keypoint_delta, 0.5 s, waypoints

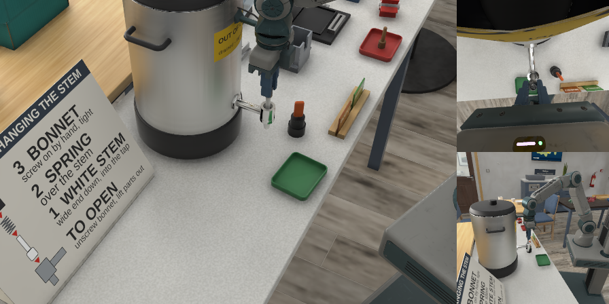R 90 906 1020, 0 100 1, 47 -1 88, 16. Camera 1105, 1 73 68, 100 -1 0

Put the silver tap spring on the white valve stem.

R500537501504499504498500494
